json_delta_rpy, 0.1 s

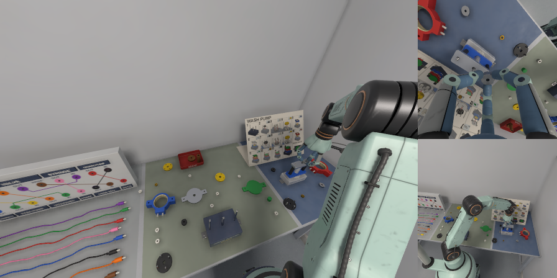R 328 -407 192, -1 0 -100, -13 99 0, 20, tips 0 -17 146, 15 8 146, -16 10 146. Base. Camera 52 184 700, 73 -25 -64, -32 -95 0

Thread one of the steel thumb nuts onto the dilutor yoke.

{"arm": {"position": {"x": 5.0, "y": 3.5, "z": -6.9}, "rotation": {"roll": 0.2, "pitch": 0.0, "yaw": 3.8}, "grip": 0.03}}
